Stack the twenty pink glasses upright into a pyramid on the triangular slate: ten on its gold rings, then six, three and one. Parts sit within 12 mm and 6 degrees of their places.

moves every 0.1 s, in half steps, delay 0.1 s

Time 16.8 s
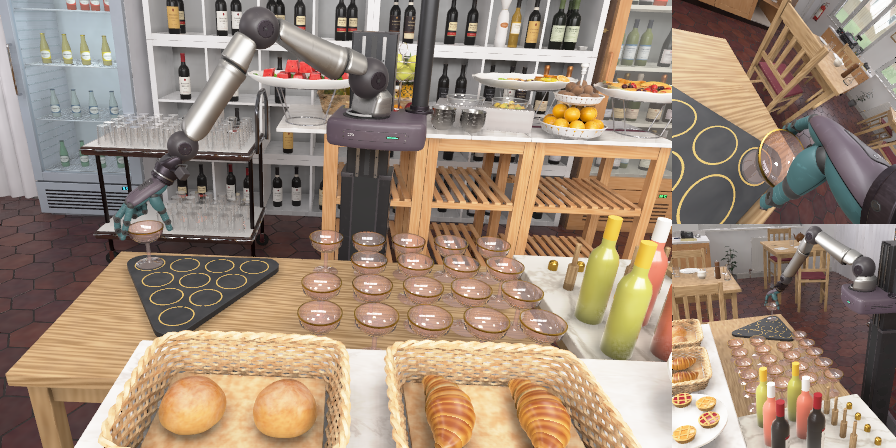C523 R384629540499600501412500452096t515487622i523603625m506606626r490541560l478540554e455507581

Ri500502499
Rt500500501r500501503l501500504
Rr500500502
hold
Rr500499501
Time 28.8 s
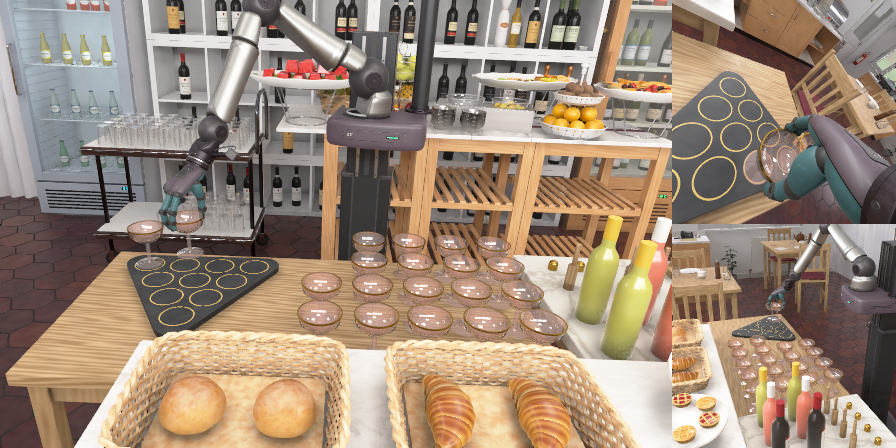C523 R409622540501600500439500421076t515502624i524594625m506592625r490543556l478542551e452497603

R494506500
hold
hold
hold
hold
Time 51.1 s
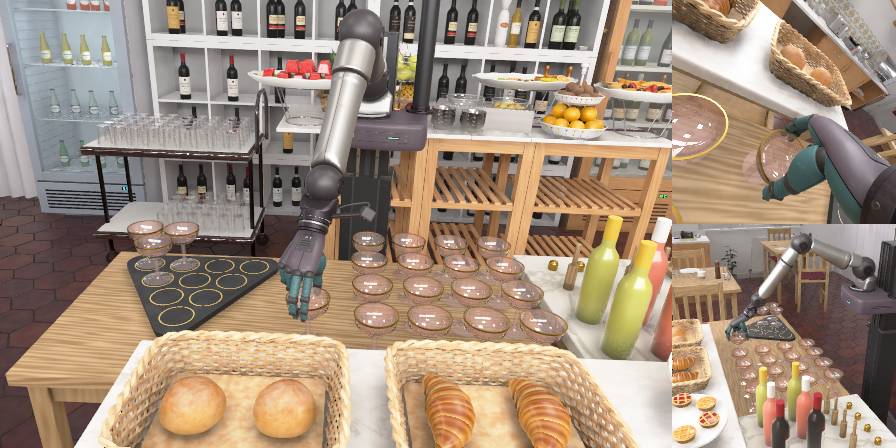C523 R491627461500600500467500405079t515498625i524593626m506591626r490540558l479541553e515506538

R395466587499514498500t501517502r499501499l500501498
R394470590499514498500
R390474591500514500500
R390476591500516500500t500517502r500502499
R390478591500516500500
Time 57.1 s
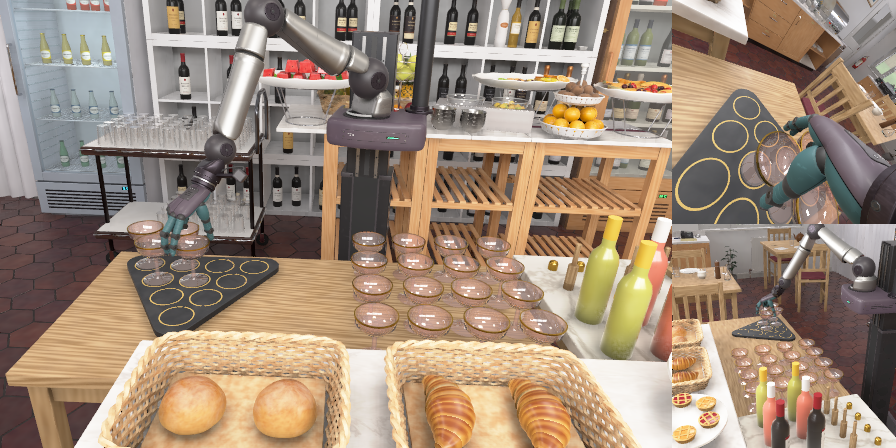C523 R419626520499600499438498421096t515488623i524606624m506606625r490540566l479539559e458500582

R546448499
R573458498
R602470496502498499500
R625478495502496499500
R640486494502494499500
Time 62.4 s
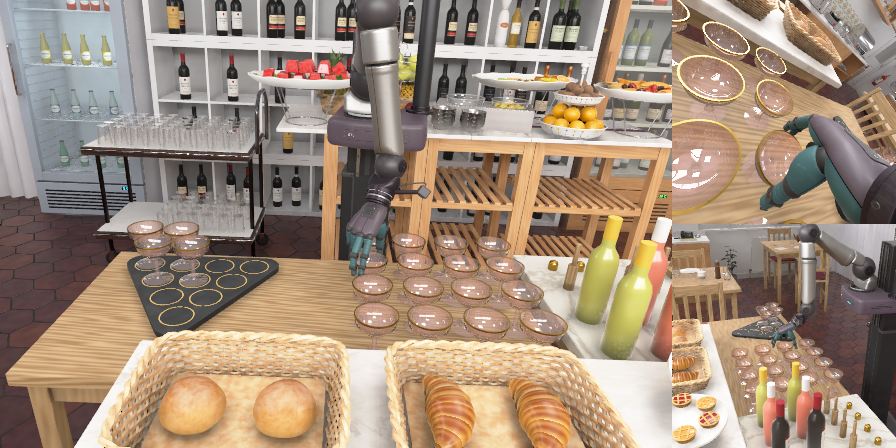C523 R526633513500600500449500414096t515488623i524606624m506606625r490540566l479539559e523494543

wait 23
Rt500506501i500495501m500496500
Rt500510501i500490501m500495500
Ri500491501m500495500
Rt500506500i500493500m500495500
Rt500506500i500493500m500495500
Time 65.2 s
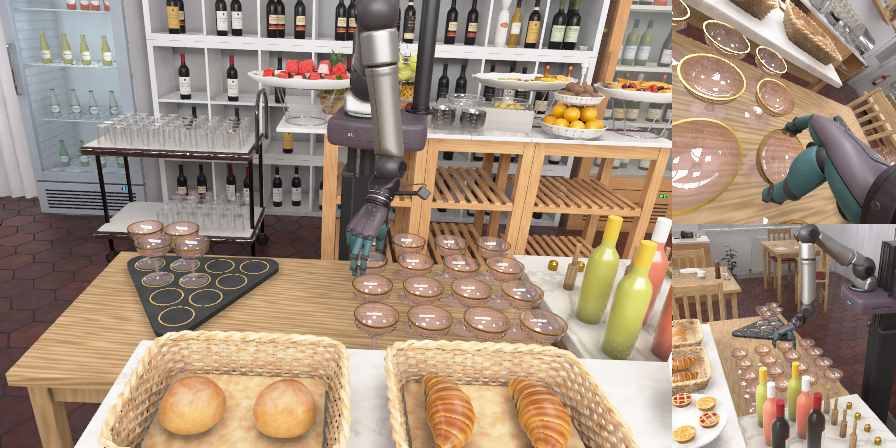C523 R526633513500600500449500414086t515497624i524596625m506601625r490540566l479539559e523495543

Rt500502500i500493500m500495500
Ri500499500m500495500
Rm500495500
Rm500495501
Ri500500501m500495501
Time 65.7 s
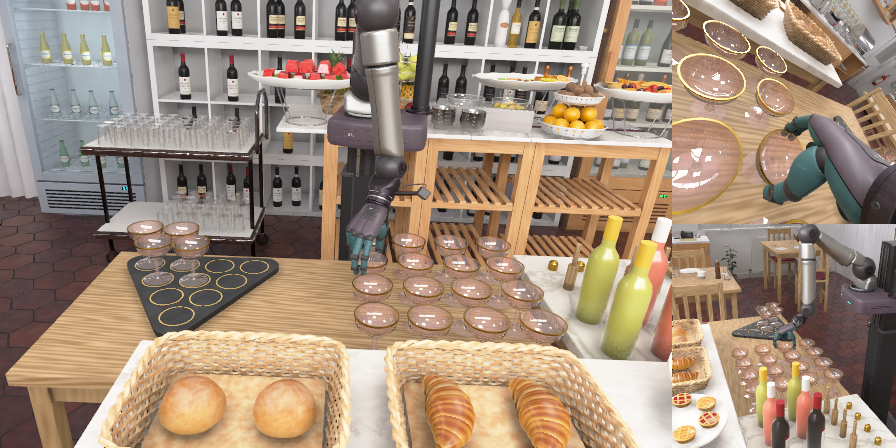C523 R526633513500600500449500414080t515498624i524593625m506594625r490540566l479539559e523495543

Rt500507501i500495501m500499500
Rt500515501i500491501m500496499r500500498l500501499
Rt500523500i499488500m500492499r500500497l501500497
Rt501524500i499488500m500490499r500500497l501501497
Ri499488500r500500497
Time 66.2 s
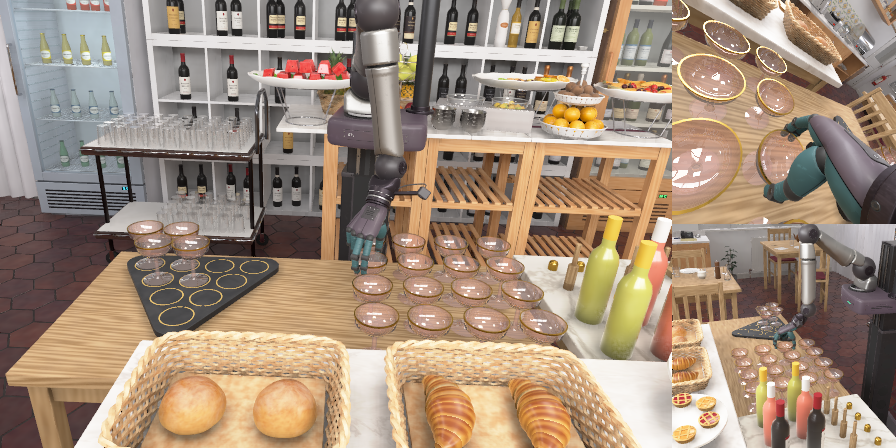C523 R526633513500600500449500414076t515501624i524592625m506592625r490540564l479539558e523495543

R492488501m500489499r500500497l501500498
R481476500r500500497l500500498
R458466495499498498500
R434462493499496498500r500501497l500500498
R403464489500494500500
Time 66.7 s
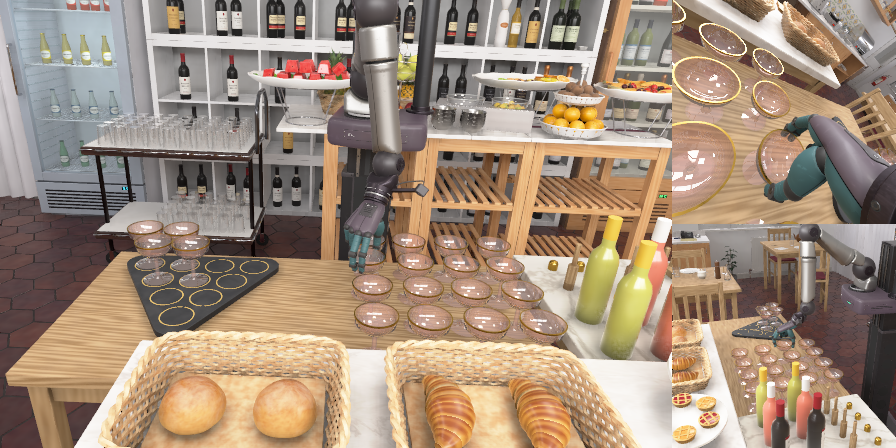C523 R523630513500600500450500414075t515501624i524592625m506592625r490540560l479540554e519491546

R383466486500494500500r500501498l500501498
R367472483500494500500
R360476481r499501498l500501499
R356480480500500500500
R355482478498504501500
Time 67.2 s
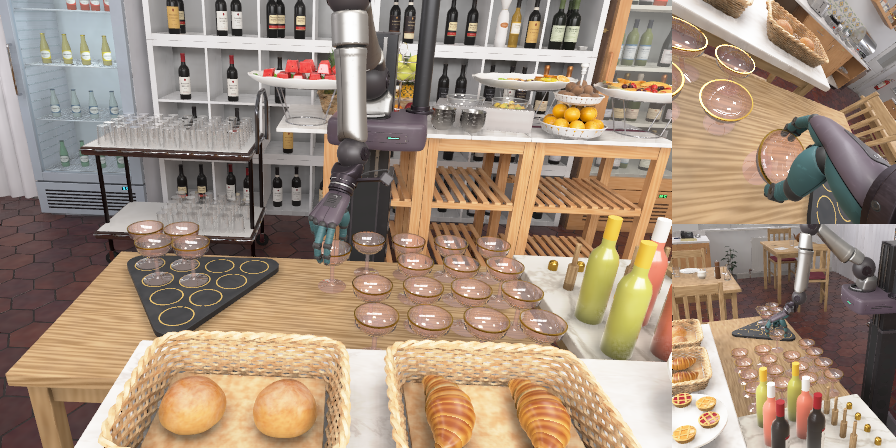C523 R501624509500600500453500412075t515501624i524592625m506592625r490541557l478541552e506486552

R354484476498510501500t502522500r500502499l500501499
R356484476498516501500
R355486474500522500500
R355486474500528500500
R355486474500534500500
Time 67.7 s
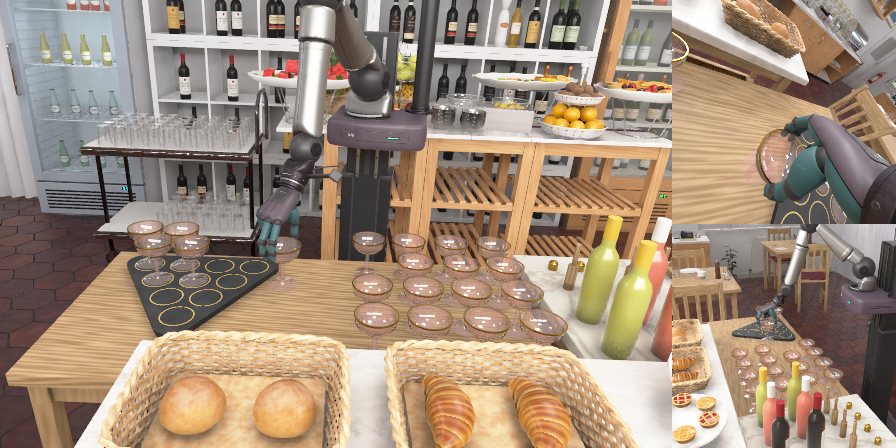C523 R472621504500600500447500415075t515501624i524592625m506592625r490543556l478542551e492487558

R357486473498538501500
R359486473498542501500
R361488472500546500500
R366484472501548502500
R368484474501548502500
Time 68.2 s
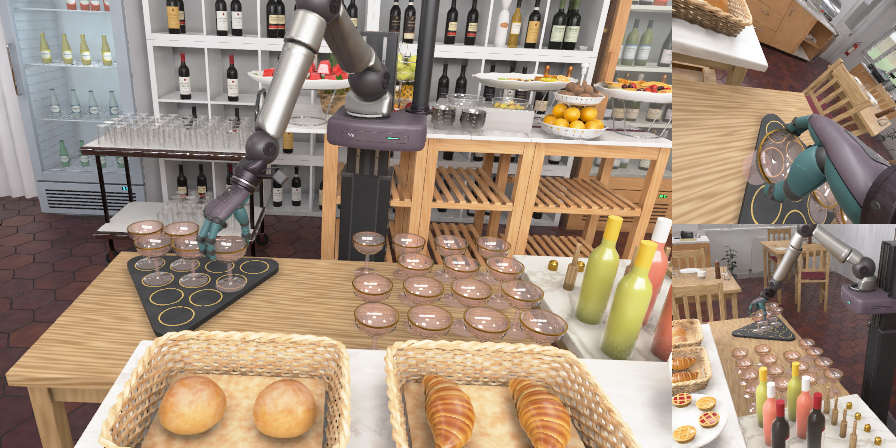C523 R440620499501600500424501435075t515501624i524592625m506592625r490543556l478542551e495495550

R374484484499546503500
R380488495499544503500
R394502511499540503500
R409516523499534503500
R435528525499524503500e493572479
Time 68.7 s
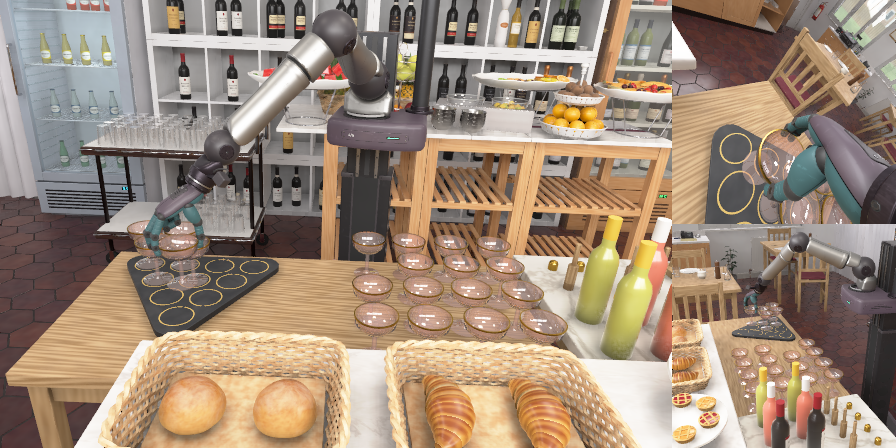C523 R415618497501600500408501462075t515501624i524592625m506592625r490543556l478542551e501512539

R456530519
R479524512500506500500
hold
hold
hold
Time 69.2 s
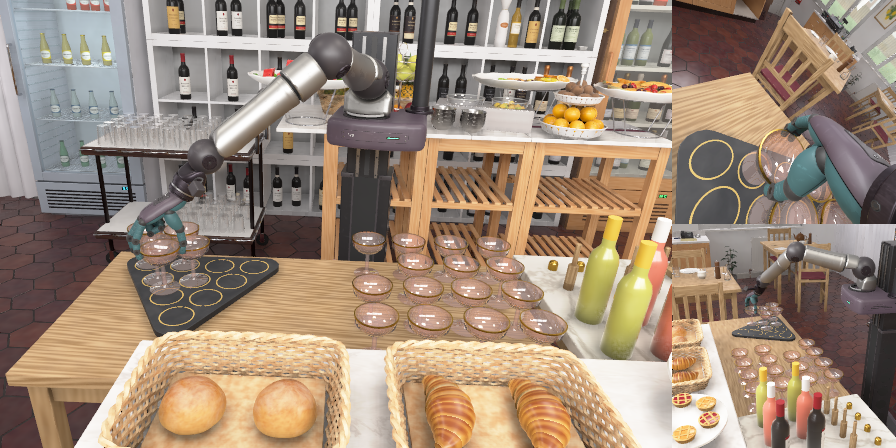C523 R408623499500600500405500470075t515501624i524592625m506592625r490543556l478542551e499519538

R501498502
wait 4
R503496503
hold
hold
R503498501
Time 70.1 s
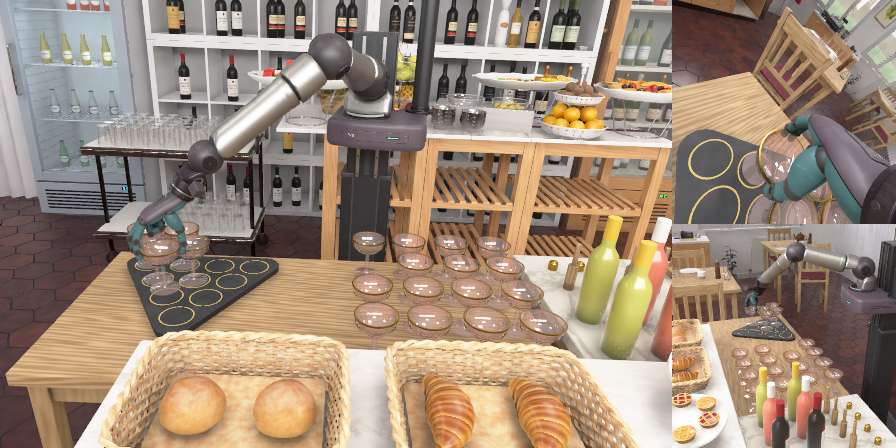C523 R408623500500600500405500470075t515501624i524592625m506592625r490543556l478542551e499519538

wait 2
R498508501501500502500
R498516501
R498524501
R498524501501500502500
R499522503
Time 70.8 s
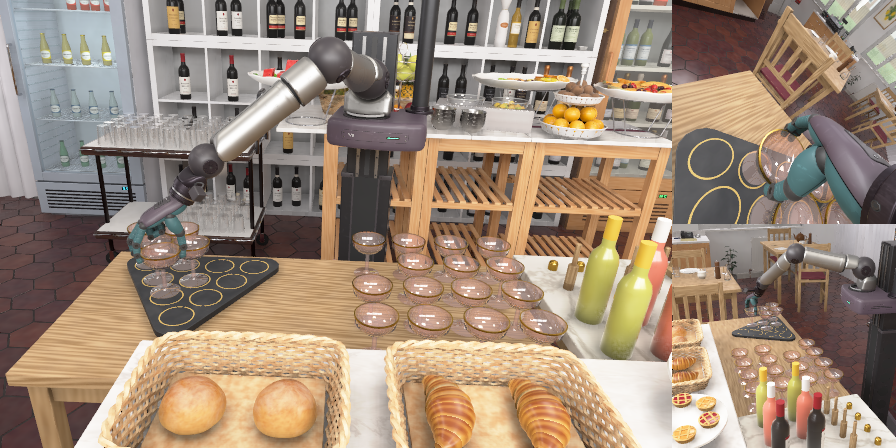C523 R407626499500600500405500470075t516501624i524592625m506592625r490543556l478542551e499521537

R501516502
R501508502
hold
hold
hold
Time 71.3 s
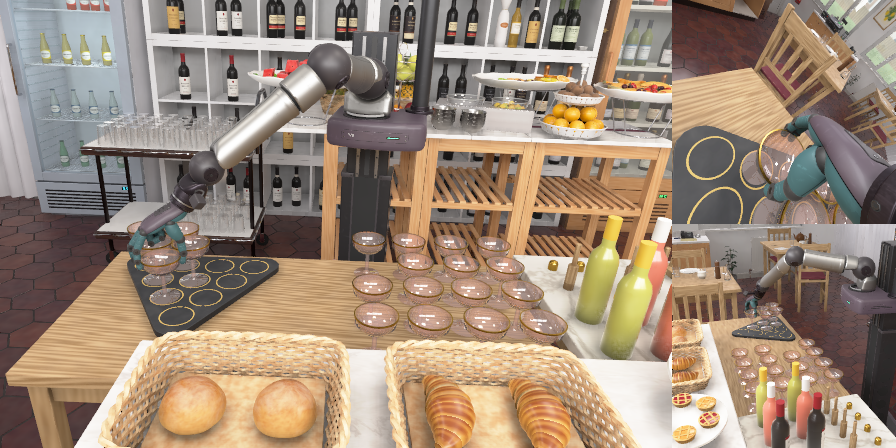C523 R407629499499600500405499470076t516501624i524592625m506592625r490543556l478542551e499524537

hold
R501500502t501511501i499494501m500495500
Rt500501500i500500501m500500501
Rt500498500i500502500m500502500
Rt500496500i500503500m500504500
Rt500491500i500509500m500510500r500499502l500499501
Rt500488499i500511499m500512500r500496504l501498505
Rt500492498i500506499r500499505l500499503
Rt500498499i500503499r500499503l501499505
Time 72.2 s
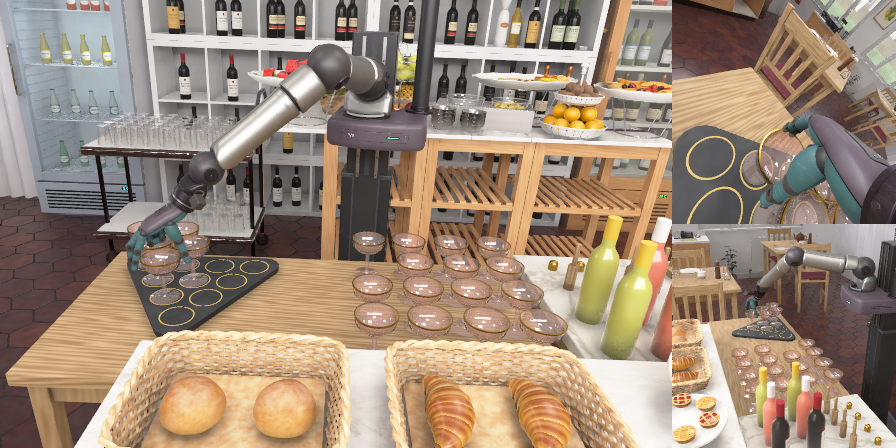C523 R407629499499600501405499470096t515487623i524604625m507605626r490540560l478540554e499524537

Rr500501504l501499504
Rr500501504
Rr500501503l500499502
Rr500500502
Rl500500501
Rr500499501
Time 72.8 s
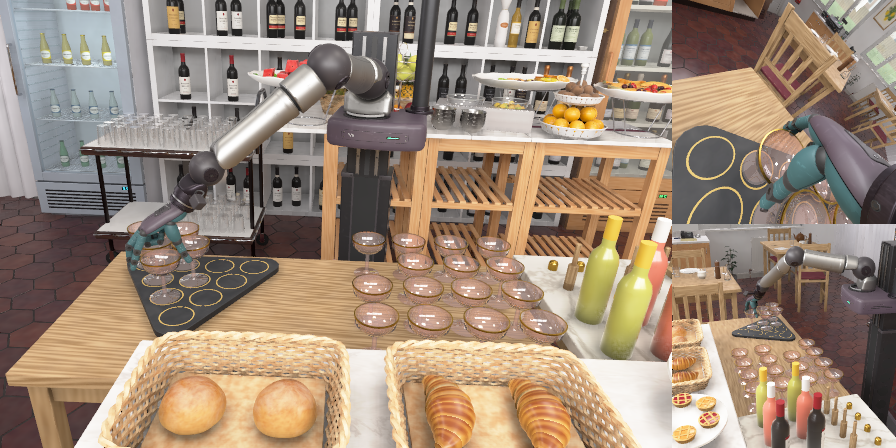C523 R407629499499600501405499470096t515487622i524606624m507606626r490540566l478539559e499524537

Rr500499501
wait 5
R501490502
R501472502
R503454503
R511442507
R525442512500494500500
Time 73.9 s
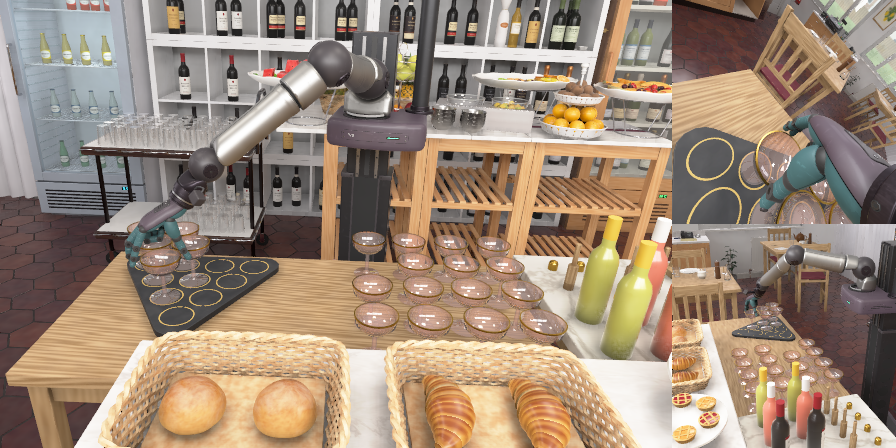C523 R407625499499600500405499470096t515487623i524606624m507606626r490540566l478539559e500520538

R550448521500482500500
R569460529499470498500
R584470534499460498500
R593478536500454500500
R594482533500450500500
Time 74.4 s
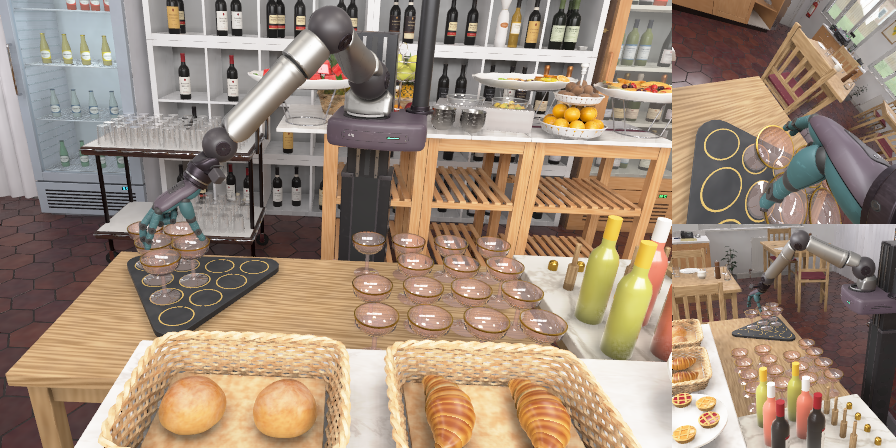C523 R417617503499600500409499458096t515487623i524606624m507606626r490540566l478539559e497503545

R591486532500450500500
R588488529500450500500
R584490530499450498500
R584492528499450498500
R582494529499450498500
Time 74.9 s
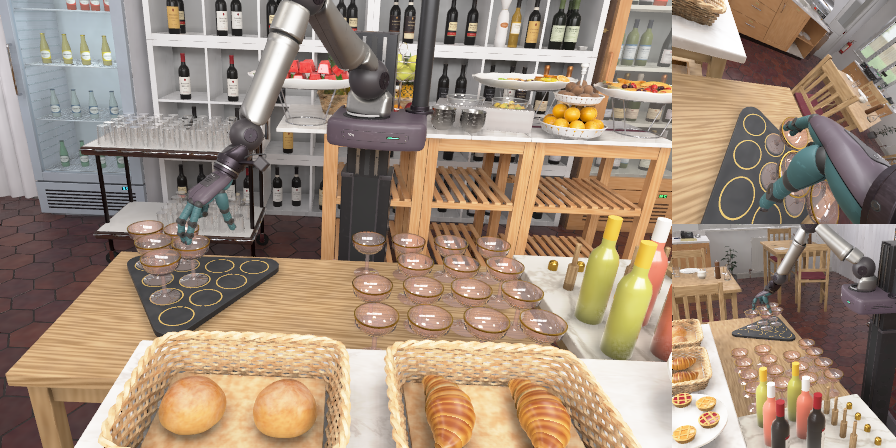C523 R435615510499600501429500429096t515487623i524606624m507606626r490540566l478539559e481487566

R582496529499450498500
R581498531499450498500
R581500531499450498500
R581502531499452498500
R578502530499454498500
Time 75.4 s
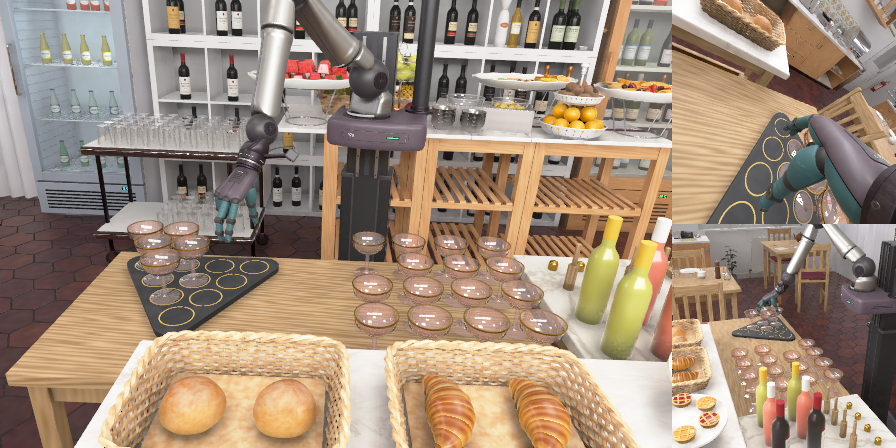C523 R453614516499600500461500408096t515487623i524606624m507606626r490540566l478539559e468484584

R580504529499454498500
R583504531500452500500
R588506533500452500500
R591508536500452500500
R595508537499452498500
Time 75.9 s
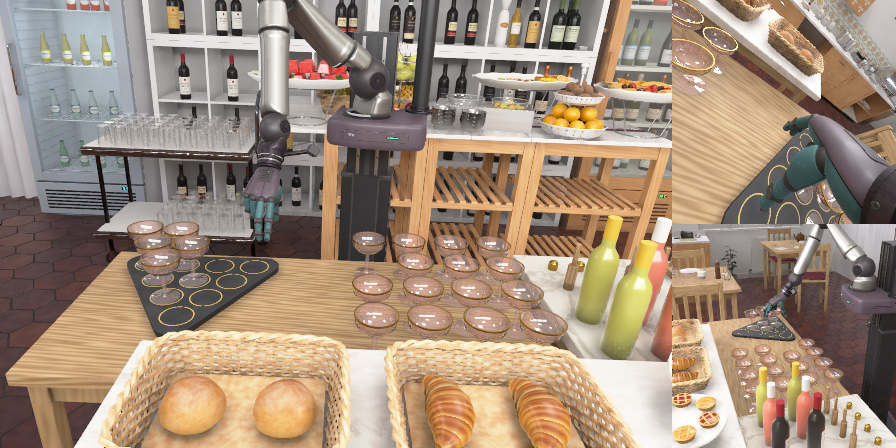C523 R470615522499600500494500400096t515488623i524606624m507606626r490540566l478539559e462487593

R600510537499450498500
R605510540499450498500
R612510544499450498500
R620512547500452500500
R629512548500452500500
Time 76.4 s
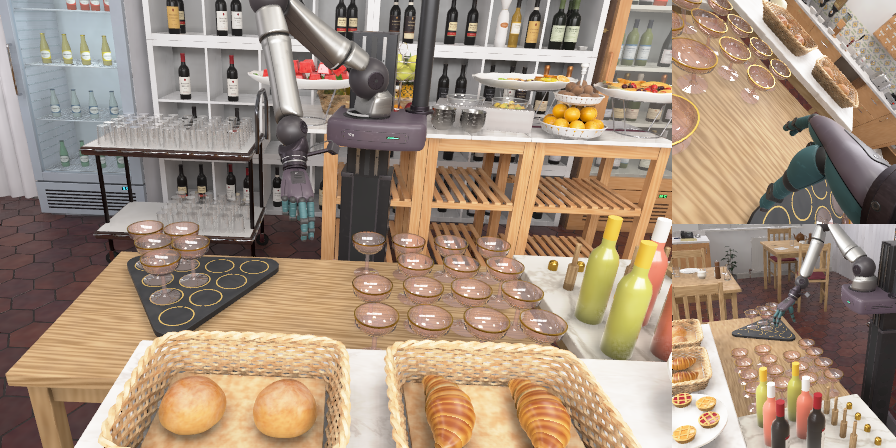C523 R488617529499600500525500403096t515487623i524606624m507606626r490540566l478539559e458490595

R633516549500456500500e511512447
R634516551502460499500e519514434
R623516549501466497500e528512427
R608516543502474499500e535512422
R586516536500482500500e535512429
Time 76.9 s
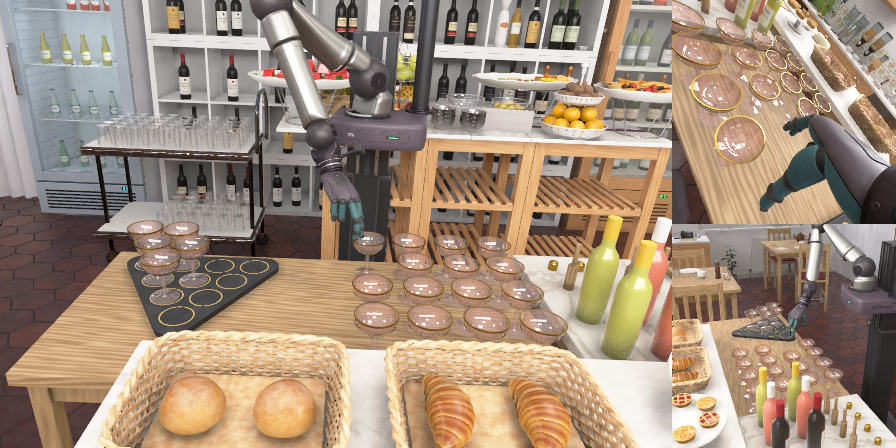C523 R514620538500600500553500415096t515488623i524606624m507606626r490540566l478539559e461492585

R566514526e530514439
R543510519e522512459
R522506509499498498500e511508477
R508502506e503504490
Re501500497
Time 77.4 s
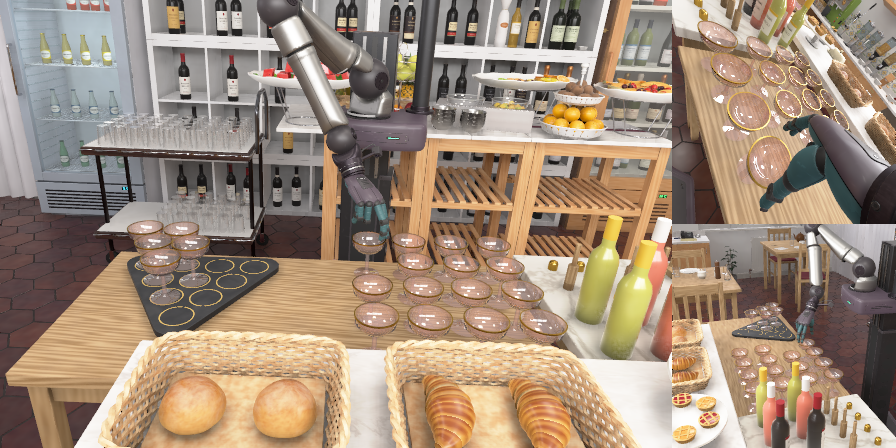C523 R528623543500600500559500419096t515488623i524606624m507606626r490540566l478539559e467495573

R501500502500500500500
hold
hold
R499498503
hold
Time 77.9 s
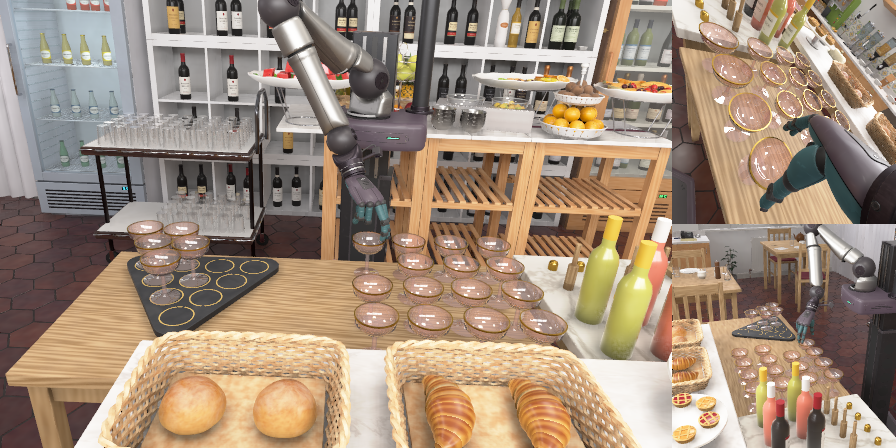C523 R528623543500600500559500420096t515488623i524606624m507606626r490540566l478539559e467495573

hold
hold
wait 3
R501516502
R501532502
R501544502
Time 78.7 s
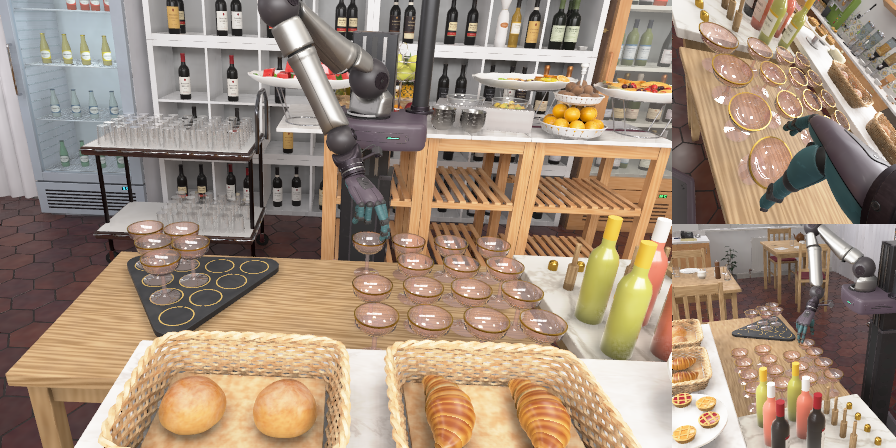C523 R528624543500600500559500420096t515487623i524606624m507606626r490540566l478539559e467497572

R500544500
R500538500
R501530502
R501518502
hold
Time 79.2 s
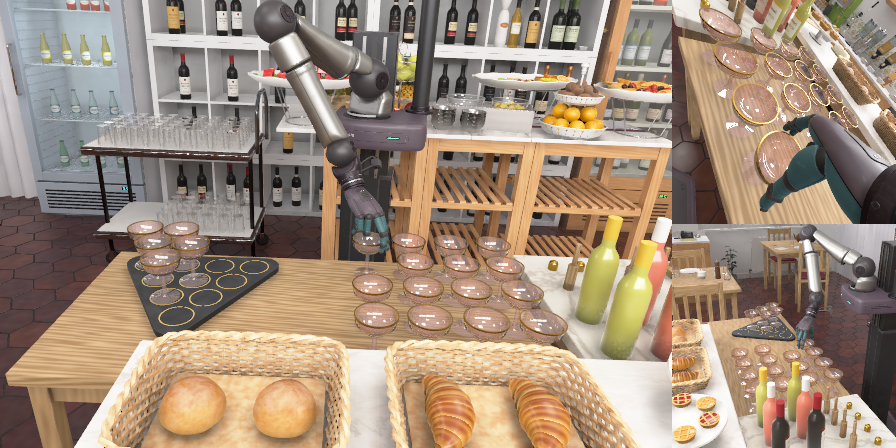C523 R528632543500600500559500420096t515488623i524606624m507606626r490540566l478539559e465505567

R501502502
hold
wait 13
Rt500509502i500492502m500495500
Ri500491501
Rt500504502m500496500
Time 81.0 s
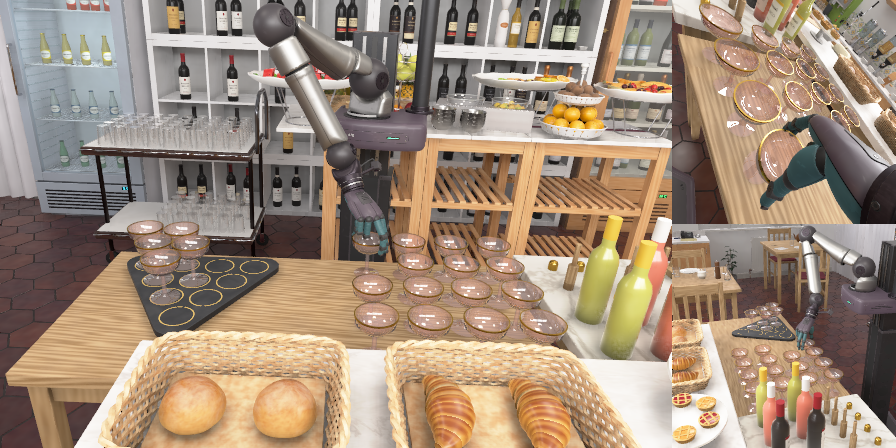C523 R528633543500600500559500420094t515492623i524600625m507602626r490540566l478539559e465505567

Rt500500501i500501500m500496500
Rm500496500
Rm500496500
Rm500495500
Rm500495500
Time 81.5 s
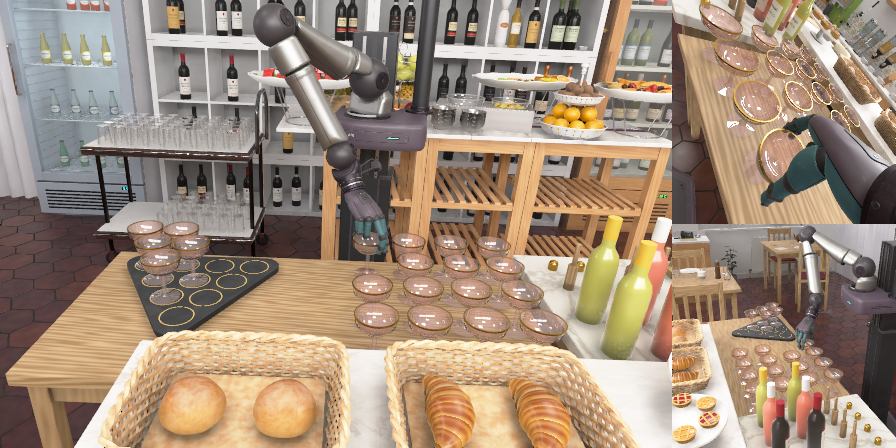C523 R528633543500600500559500420092t515492624i524601625m506596625r490540566l478539559e465505567

Rm500495500
Rt500501500i500499500m500500499
Rt500509502i499495501m500497500r500500499l501500499
Rt500517503i499491502m500494500r500500497l501500497
Rt500520503i499490502m500491500
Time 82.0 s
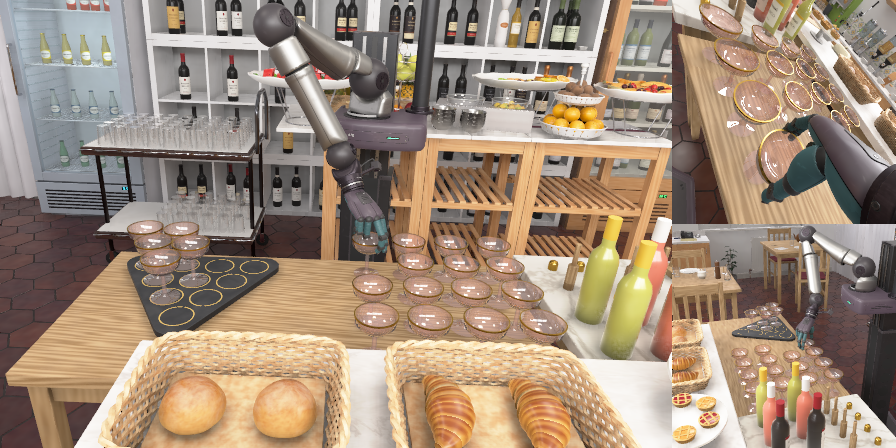C523 R528633543500600500559500420085t515496625i524598626m506593625r490540565l479539559e465505567

Rm500490499r500500497l501500497
R499498503t501517501i500490501m500489499r500500497
R490488501l500500498e489490518
R477476502r500500497l500500498e483478538
R455466499500502500500i499493501l500500498e470466565
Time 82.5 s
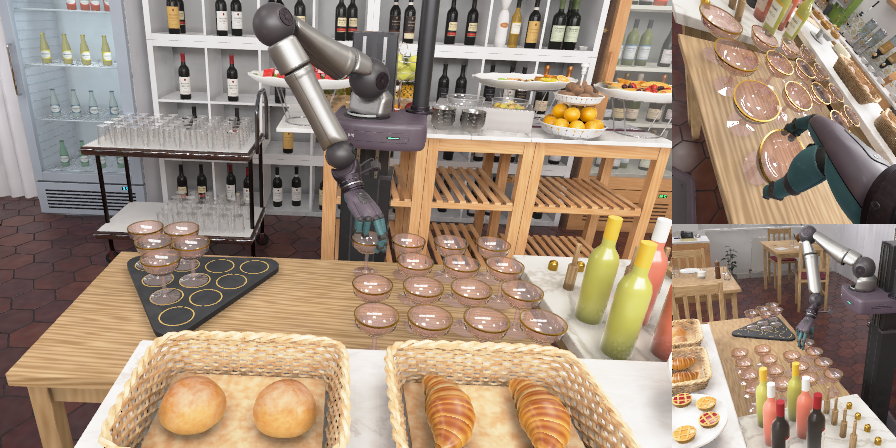C523 R526632543500600500559500420079t515499625i524595626m507592625r490540560l479539554e464504569

R432462500500504500500t500516502r500501497l500501498
R404462499500508500500
R383462498500510500500
R368466497500512500500i500493501r499501499l500501499
R361470497500512500500
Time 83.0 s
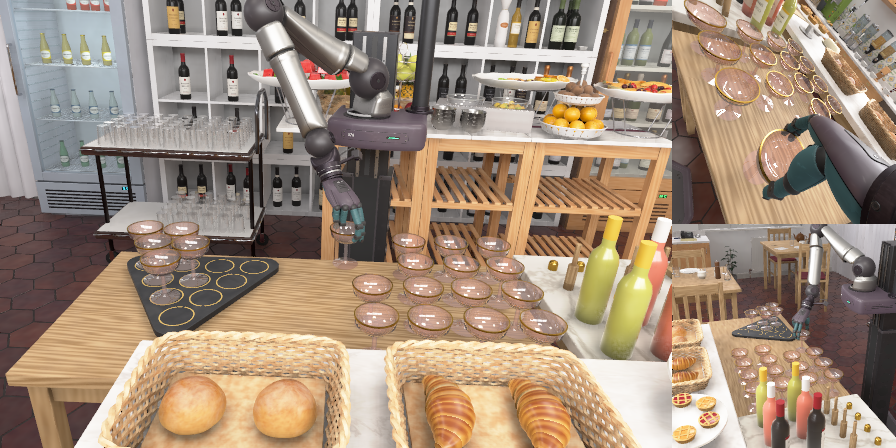C523 R508624542500600500555500417080t515499626i523595626m506592625r490541557l479540552e454498593

R360472498500514500500
R358474498500514500500r500501499l500501499
R358476498498514501500
R358478498498516501500
R357480497498516501500
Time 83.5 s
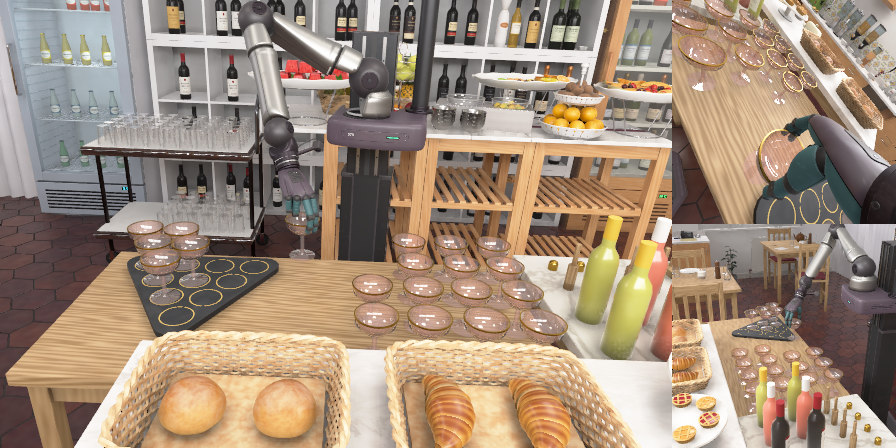C523 R479620541500600500547500412080t515499626i524595626m507592625r490542556l478542551e447505624

R357482497500516500500
R361488497500514500500
R365492496500514500500
R368498497501512502500
R372506496501512502500
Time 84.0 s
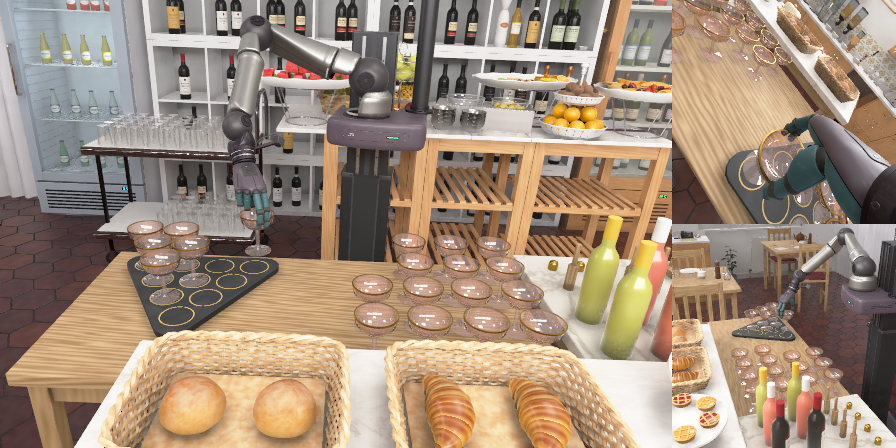C523 R453617541500600500539499408080t515499626i524595626m507592625r490542556l478542551e445513635

R387514497
R406522499500508500500
R434526500
R460528499
R481520500
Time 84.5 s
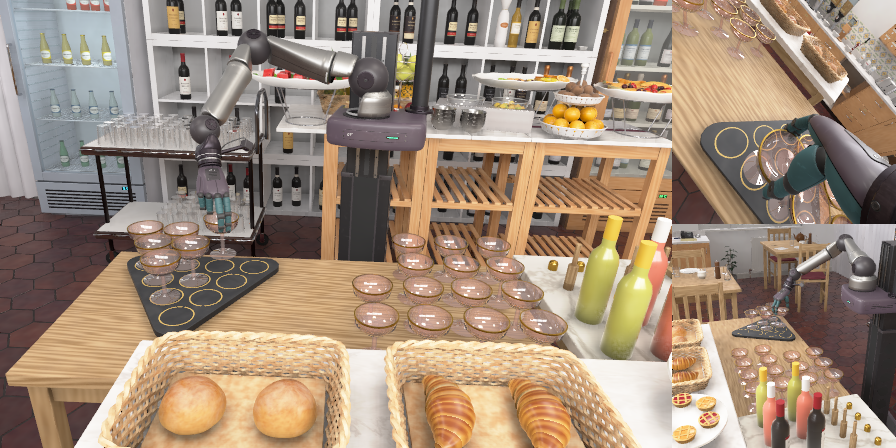C523 R433621540501600500533500406080t515499626i524595626m507592625r490542556l478542551e443522636

hold
hold
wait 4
R504496499
hold
hold
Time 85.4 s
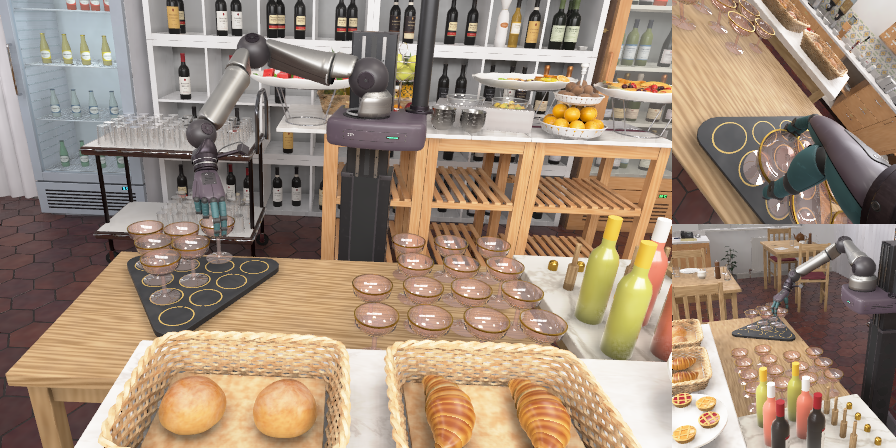C523 R431623540500600500533500406080t515499626i524595626m507592625r490542556l478542551e442525636

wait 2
R503508501
R503516503499500498500
R503524503
R503524503
R503520501
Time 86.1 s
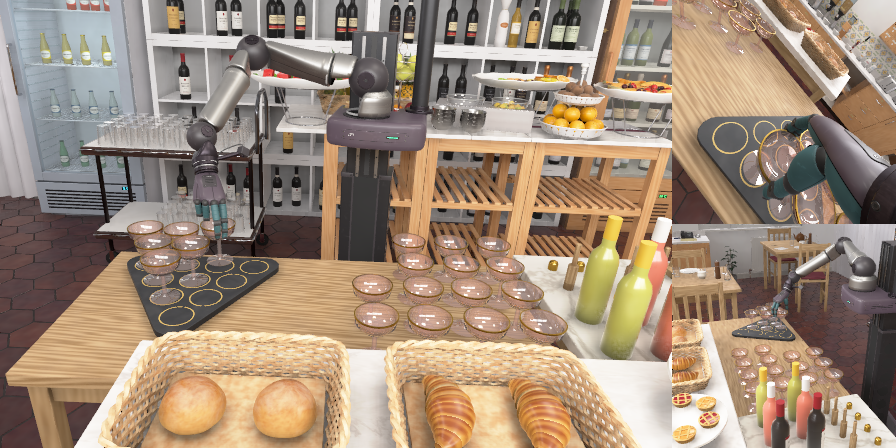C523 R431626540501600500533499406080t515499626i524595626m507592625r490542556l478542551e442527635

R503514501
R500508500
hold
hold
R503498501
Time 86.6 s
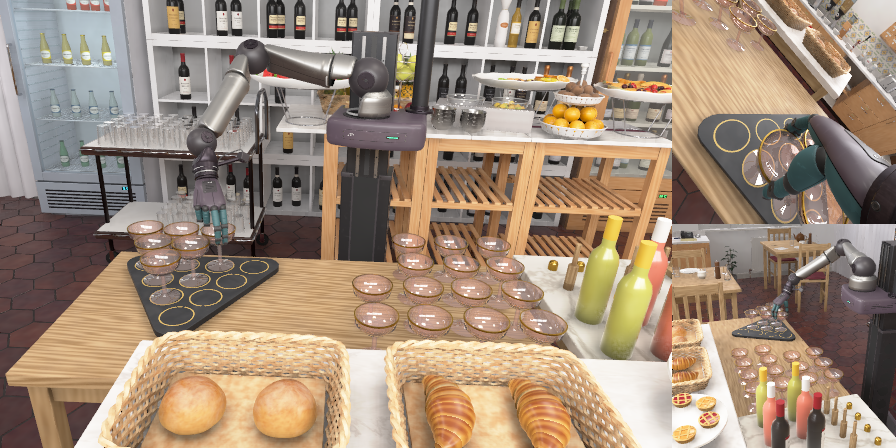C523 R431629540501600500533499406080t515499626i524595626m507592625r490542556l478542551e442529635

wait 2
R503498501t500508501i500497501m500495500
Rt499500500i500499500m500499500
Rt500498500i500502500m500502500
Rt500497500i500504500m500504500
Rt500496499i500507499m500514500r500499502l500499501
Rt500494499i500506499m500513500r500497503l501497503
Rt500494498i500505498m500508499r500499506l500499504
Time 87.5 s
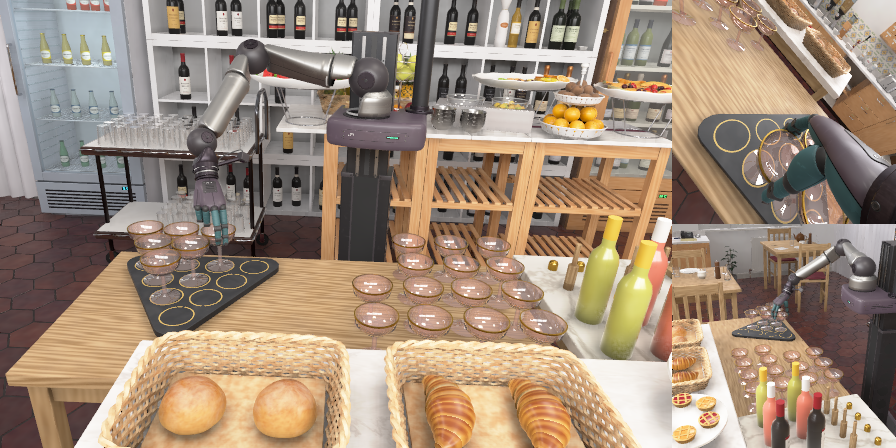C523 R431629540501600500533499406091t515494625i524602625m507599626r490542557l478542551e442529635

Ri500502499m500501500r500499504l500499503
Rr500500503l500501504
Rr500500502
Ri500504499r500500502
Ri500505498r500500502l500500501
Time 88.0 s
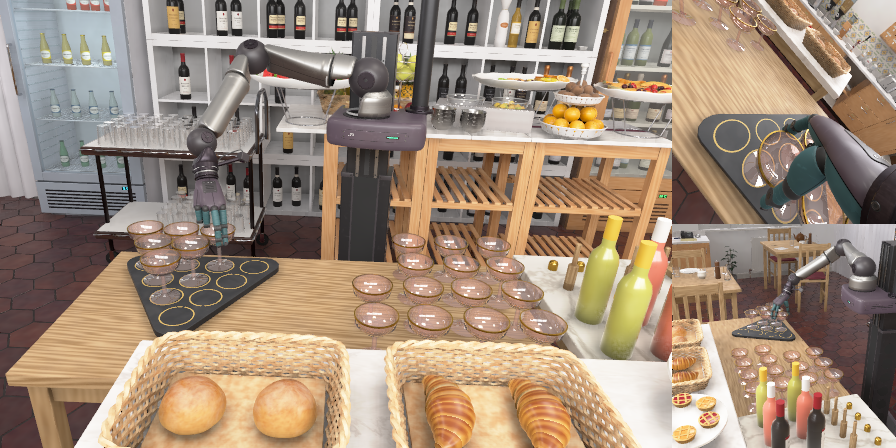C523 R431629540501600500533499406096t515488623i524602625m507606626r490540563l478540557e442529635

Ri500503499r500500502
Rr500500502
Rl501499501
hold
hold
Rl500499501
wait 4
R503490501
R503474501
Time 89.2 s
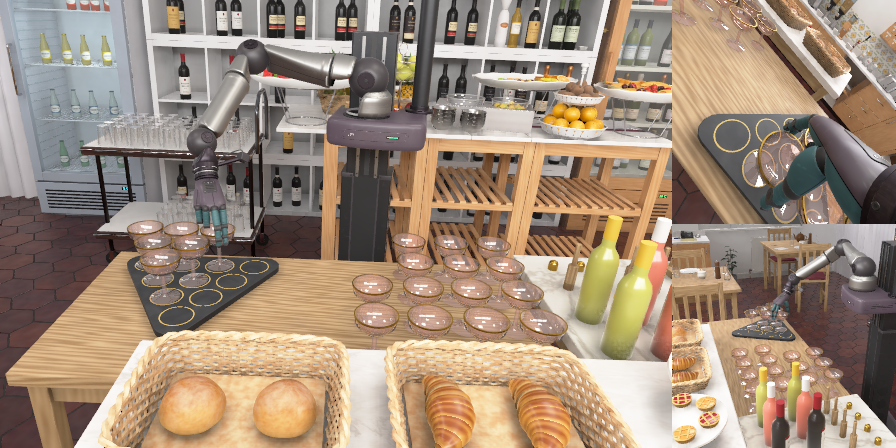C523 R431629540501600500533499406096t515488623i524606624m507606626r490540566l478539560e442529635

R504458501
R509446497
R523444488
R545450476
R569460461500498500500
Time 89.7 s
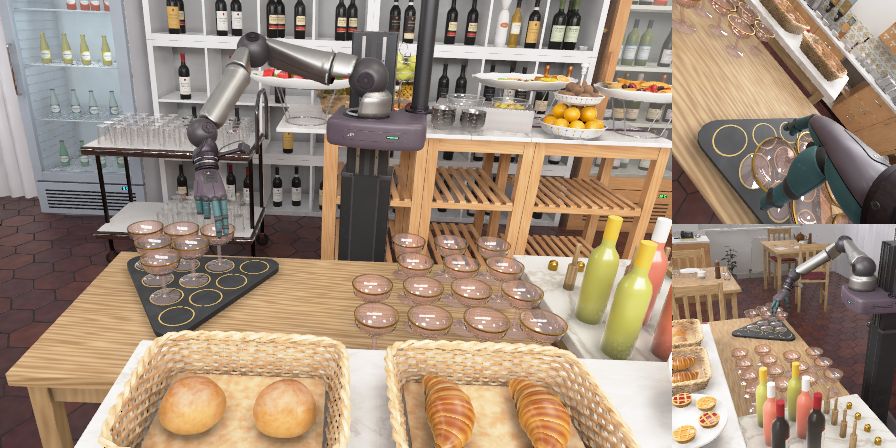C523 R433620539501600500533499406096t515488623i524606624m507606626r490540566l478539560e443521635

R592470449
R609478437500496500500
R618486432
R622490430498496501500
R621494433498496501500
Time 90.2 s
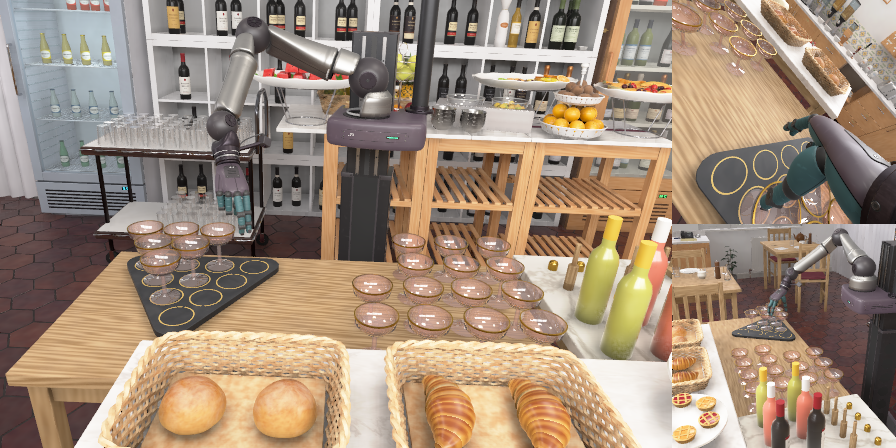C523 R452615528501600500535500406096t515488623i524606624m507606626r490540566l478539560e444510621

R612496438498496501500
R596500448500496500500
R585502453500496500500
R580504457500496500500
R587506453
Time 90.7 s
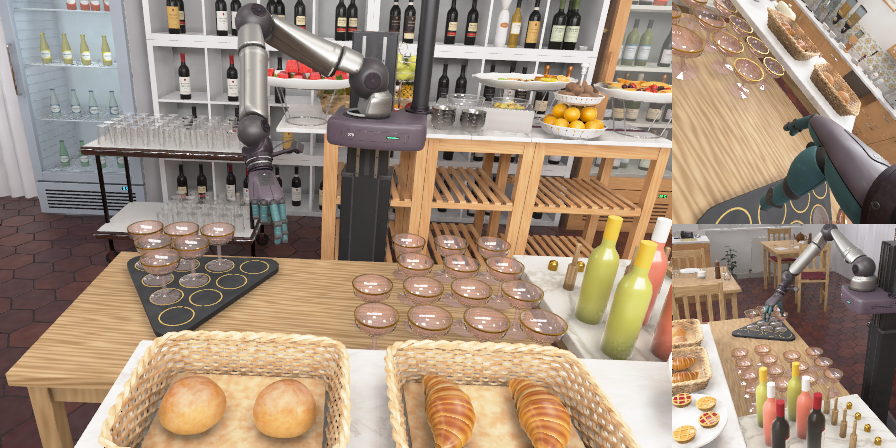C523 R471615516501600500537499407096t515488623i524606624m507606626r490540566l478539560e448504606

R599506444501496502500
R612508438501496502500
R619510433500494500500
R623512432
R623512432498496501500
